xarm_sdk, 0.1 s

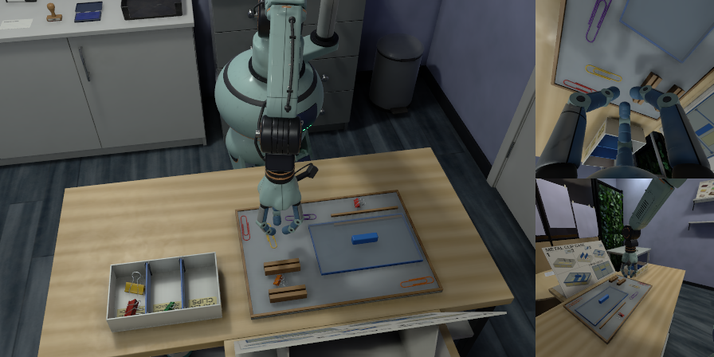R 444 -305 87, 6 -5 -100, 90 -42 7, 18, tips 0 -17 147, 14 9 147, -14 8 146. Base. Camera 1047 -711 982, -59 37 -72, 54 84 -1
arm.set_servo_cartesian([444.0, -305.1, 87.4, 175.7, 1.2, 64.8])
arm.set_gripper_position(105)
arm.move_thumb(0.0, -17.0, 146.8)
arm.move_index(14.5, 8.7, 146.5)
arm.move_middle(-14.2, 8.3, 146.5)
base.move(0.0, 0.0, 0.0)

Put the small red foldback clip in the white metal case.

arm.set_servo_cartesian([444.0, -250.6, 87.3, 177.2, 1.1, 70.2])
arm.set_gripper_position(107)
arm.move_thumb(0.0, -16.3, 146.2)
arm.move_index(14.7, 8.9, 146.7)
arm.move_middle(-14.4, 8.3, 146.6)
